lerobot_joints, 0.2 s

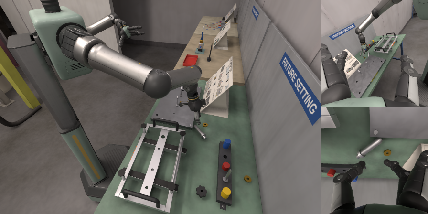R joints 59 66 -76 88 -68 -29 64, 532 -514 104, 19 -26 -95, 75 67 -3, 44, tips 0 -32 145, 23 102 130, 0 30 147, -23 103 129. L joints 39 52 -28 110 -65 47 112, 441 89 429, -23 -96 -14, -87 27 -42, 126, tips 0 76 145, 23 -103 129, 0 -74 147, -23 -103 129. Torso joints 894. Base. Camera -30 -919 772, 43 62 -66, 81 -59 -2
{"right_j1.pos": 59.5, "right_j2.pos": 66.2, "right_j3.pos": -76.3, "right_j4.pos": 87.8, "right_j5.pos": -68.4, "right_j6.pos": -29.3, "right_j7.pos": 64.3, "right_grip.pos": 35, "right_thumb_x.pos": 0.0, "right_thumb_y.pos": -31.5, "right_thumb_z.pos": 144.9, "right_index_x.pos": 23.0, "right_index_y.pos": 101.7, "right_index_z.pos": 130.1, "right_middle_x.pos": 0.0, "right_middle_y.pos": 30.2, "right_middle_z.pos": 147.0, "right_ring_x.pos": -23.0, "right_ring_y.pos": 102.5, "right_ring_z.pos": 129.3, "left_j1.pos": 38.9, "left_j2.pos": 52.1, "left_j3.pos": -27.5, "left_j4.pos": 109.9, "left_j5.pos": -65.0, "left_j6.pos": 46.5, "left_j7.pos": 112.5, "left_grip.pos": 100, "left_thumb_x.pos": 0.0, "left_thumb_y.pos": 75.5, "left_thumb_z.pos": 145.0, "left_index_x.pos": 23.0, "left_index_y.pos": -102.6, "left_index_z.pos": 129.2, "left_middle_x.pos": 0.0, "left_middle_y.pos": -74.1, "left_middle_z.pos": 146.5, "left_ring_x.pos": -23.0, "left_ring_y.pos": -102.6, "left_ring_z.pos": 129.2, "t1.pos": 894.0, "forward.pos": 0.0, "left.pos": 0.0, "turn_left.pos": 0.0}

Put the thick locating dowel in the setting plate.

{"right_j1.pos": 57.5, "right_j2.pos": 63.9, "right_j3.pos": -72.6, "right_j4.pos": 84.2, "right_j5.pos": -71.7, "right_j6.pos": -29.2, "right_j7.pos": 87.1, "right_grip.pos": 35, "right_thumb_x.pos": 0.0, "right_thumb_y.pos": -30.8, "right_thumb_z.pos": 144.8, "right_index_x.pos": 23.0, "right_index_y.pos": 102.1, "right_index_z.pos": 129.9, "right_middle_x.pos": 0.0, "right_middle_y.pos": 29.4, "right_middle_z.pos": 146.9, "right_ring_x.pos": -23.0, "right_ring_y.pos": 101.9, "right_ring_z.pos": 129.7, "left_j1.pos": 38.9, "left_j2.pos": 52.1, "left_j3.pos": -27.5, "left_j4.pos": 109.9, "left_j5.pos": -65.0, "left_j6.pos": 46.5, "left_j7.pos": 112.5, "left_grip.pos": 100, "left_thumb_x.pos": 0.0, "left_thumb_y.pos": 75.8, "left_thumb_z.pos": 144.9, "left_index_x.pos": 23.0, "left_index_y.pos": -102.5, "left_index_z.pos": 129.3, "left_middle_x.pos": 0.0, "left_middle_y.pos": -74.1, "left_middle_z.pos": 146.5, "left_ring_x.pos": -23.0, "left_ring_y.pos": -102.5, "left_ring_z.pos": 129.3, "t1.pos": 894.0, "forward.pos": 0.2, "left.pos": 0.0, "turn_left.pos": 0.0}
